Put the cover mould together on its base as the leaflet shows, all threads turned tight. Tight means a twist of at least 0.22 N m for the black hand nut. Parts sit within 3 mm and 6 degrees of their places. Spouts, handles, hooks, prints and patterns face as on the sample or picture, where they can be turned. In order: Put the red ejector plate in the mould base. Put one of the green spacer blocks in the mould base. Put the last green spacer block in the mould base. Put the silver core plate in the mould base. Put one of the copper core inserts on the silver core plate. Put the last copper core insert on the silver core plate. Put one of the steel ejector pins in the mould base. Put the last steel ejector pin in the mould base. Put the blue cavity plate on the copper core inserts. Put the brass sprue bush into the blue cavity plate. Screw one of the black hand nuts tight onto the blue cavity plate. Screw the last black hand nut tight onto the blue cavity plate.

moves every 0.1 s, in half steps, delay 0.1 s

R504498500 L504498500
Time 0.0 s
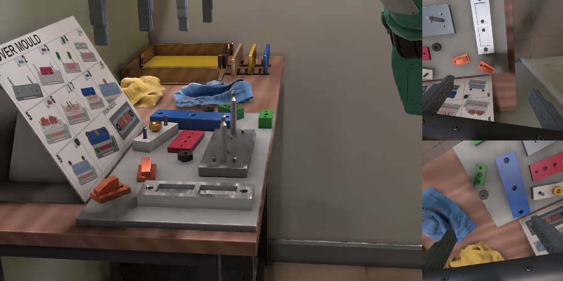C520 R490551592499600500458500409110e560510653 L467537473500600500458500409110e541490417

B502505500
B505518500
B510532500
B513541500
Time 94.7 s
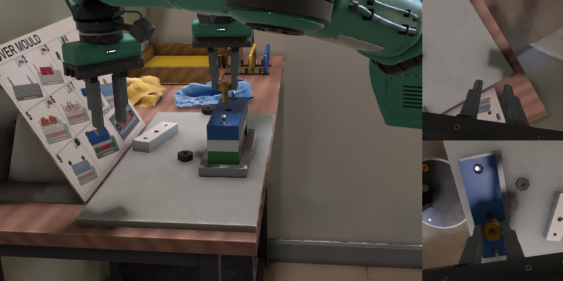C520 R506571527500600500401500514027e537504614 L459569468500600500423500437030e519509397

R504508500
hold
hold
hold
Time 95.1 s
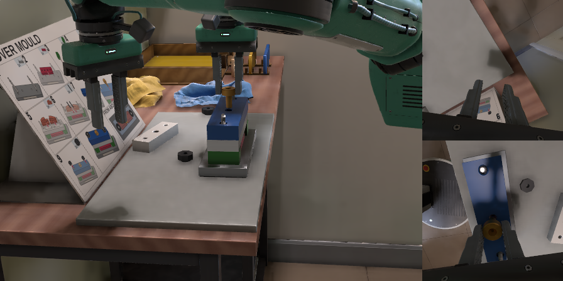C520 R507573527500600500401500514027e537504614 L459569468500600500423500437030e519509397

hold
R502498498
R500506498
R502516500
R504520502
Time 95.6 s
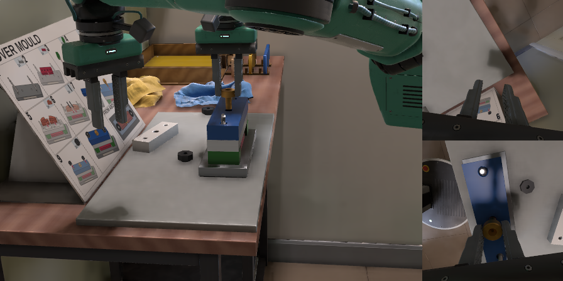C520 R506574526500600500401500514027e537505613 L459569468500600500423500437030e519509397

R504522502
R504528502
R504532502
R502530502
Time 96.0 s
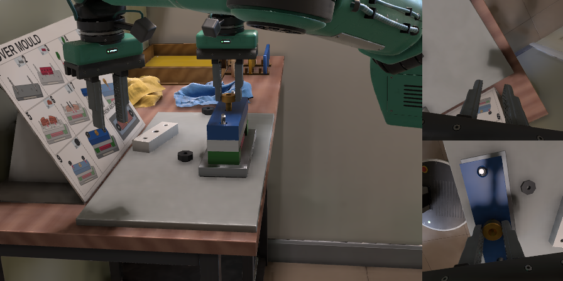C520 R506577526499600500401499514028e536506614 L459569468500600500423500437030e519509397

hold
hold
hold
R504524502
R504530502
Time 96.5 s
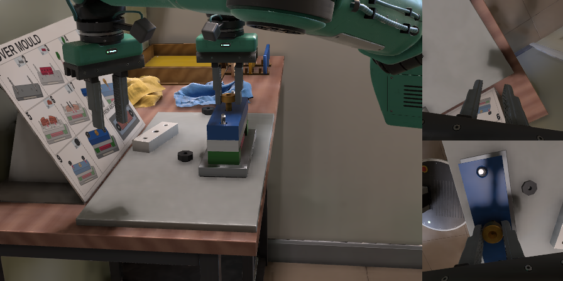C520 R506578526499600500401499514027e536507613 L459569468500600500423500437030e519509397

R504532502
R504532502
R504532502
R504534502
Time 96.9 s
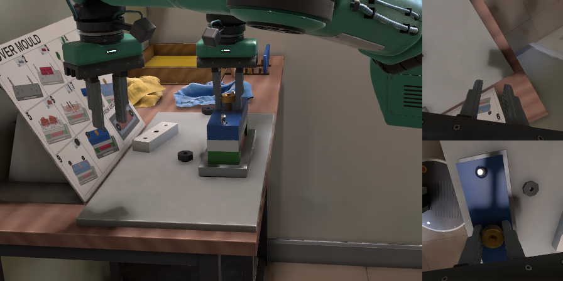C520 R506581526499600500401499514028e536508613 L459569468500600500423500437030e519509397

R504528502
hold
hold
R504514502
R504500502500500498514
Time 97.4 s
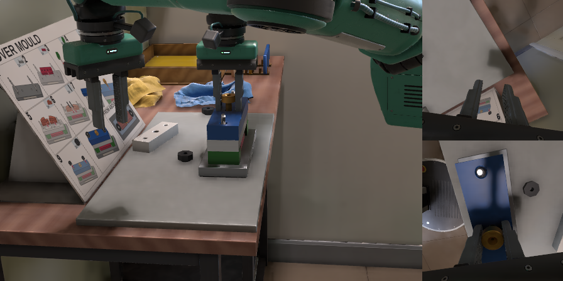C520 R506581526499600500401499514027e535509613 L459569468500600500423500437030e519509397

R504498502
R502498502
hold
R502496502
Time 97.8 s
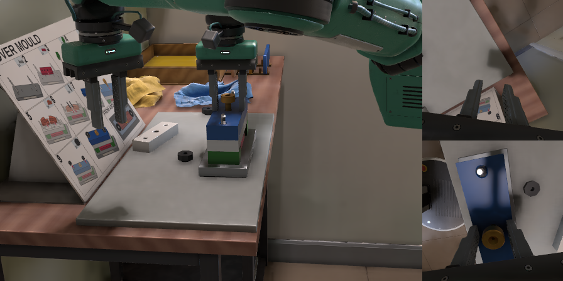C520 R506581526500600500401500514041e535509613 L459569468500600500423500437030e519509397

R502486500
R504476500
R504472500
R502474502
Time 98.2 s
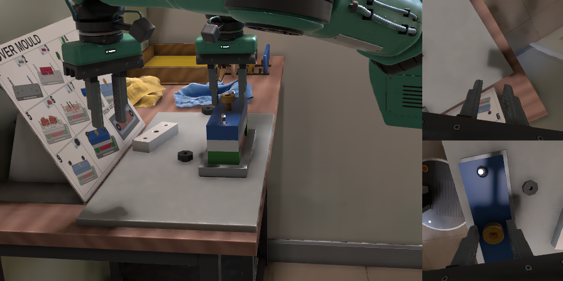C520 R506578526500600500401500514041e536508613 L459569468500600500423500437030e519509397

R502482502
hold
hold
R504500500500500500468
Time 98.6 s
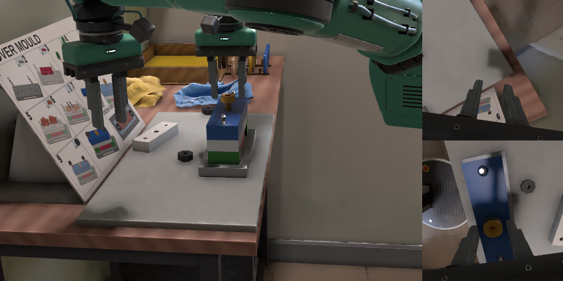C520 R506575527500600500401500514041e536506614 L459569468500600500423500437030e519509397

hold
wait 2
R502500500
R502506500
R502514500
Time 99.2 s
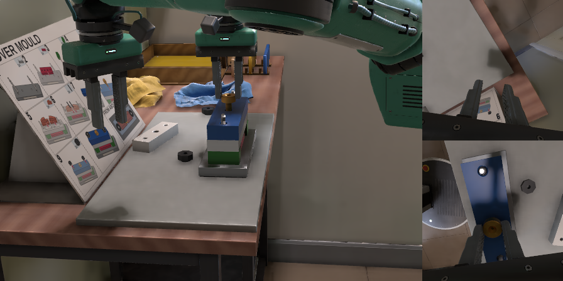C520 R506575527500600500401500514027e536506613 L459569468500600500423500437030e519509397

R502522500
R502528500
R502532502
R504534502
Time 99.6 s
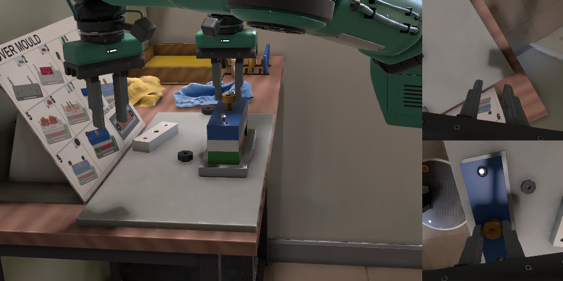C520 R506576526500600500401500514028e536507613 L459569468500600500423500437030e519509397

R504536502
R504536502
hold
R504518502
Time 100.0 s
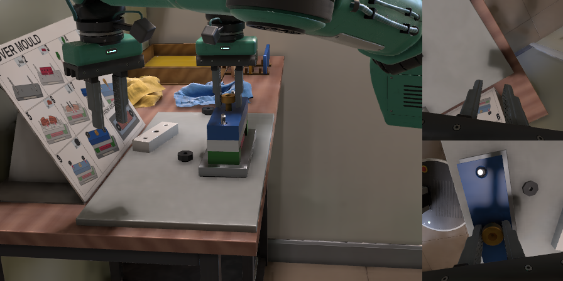C520 R506580526500600500401500514028e536509613 L459569468500600500423500437030e519509397

R504496502
R504474502502500500514
R502464502
R504466502
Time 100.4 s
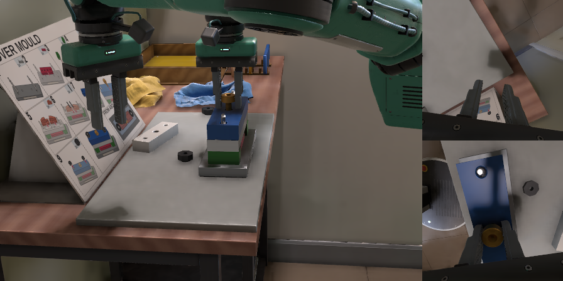C520 R506579526500600500401500514033e536508613 L459570468500600500423500437030e519509397

hold
R502496500
hold
hold
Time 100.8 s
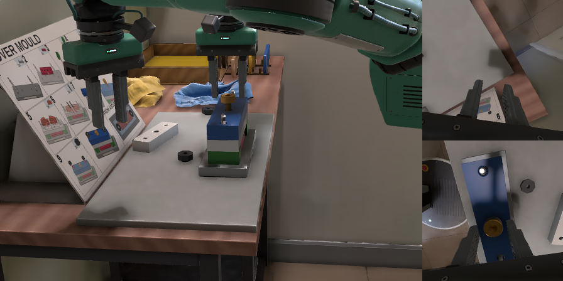C520 R506575527500600501401500514041e536506613 L459569468500600500423500437030e519509397

hold
R504490500
R502484500
R502488500
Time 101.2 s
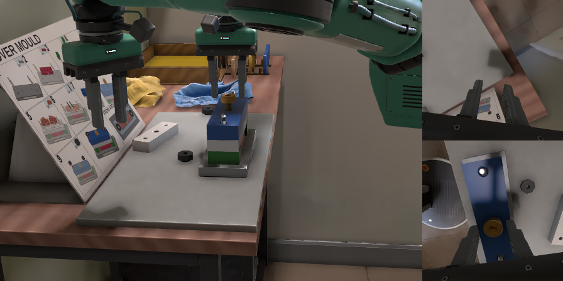C520 R506574526500600501401500514041e537505613 L459569468500600500423500437030e519509397

hold
hold
R502498502500500500469
hold
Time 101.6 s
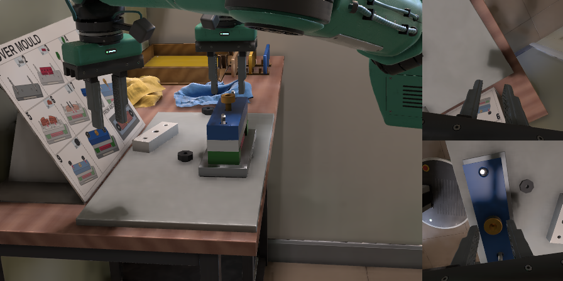C520 R506573526500600501401500514041e537505613 L459569468500600500423500437030e519509397

hold
hold
R504502500
R504506500
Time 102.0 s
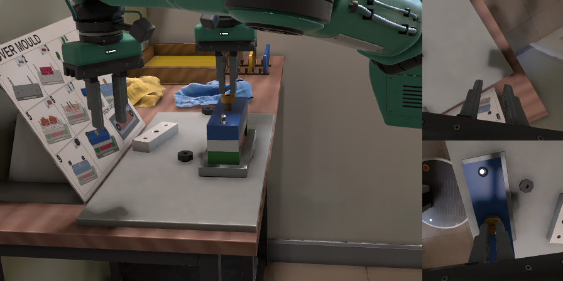C520 R506573526500600501401500514010e537505613 L459569468500600500423500437030e519509397

R504510502e498502498
R504510502e498502498
R504512502e498506500
R504516502
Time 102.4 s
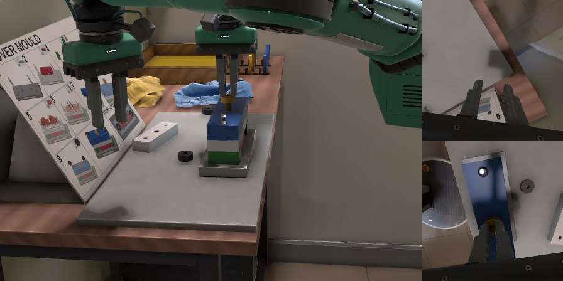C520 R506574526500600501401500514010e537505613 L459569468500600500423500437030e519509397

R502522502
R502530502
R502534502
hold
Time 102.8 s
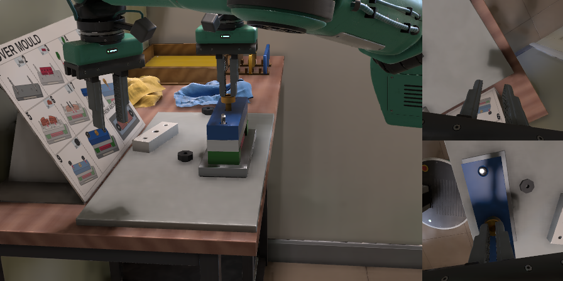C520 R506574527499600500401499514010e537505613 L459569468500600500423500437030e519509397

R504526502
hold
hold
R504530502
R504536502
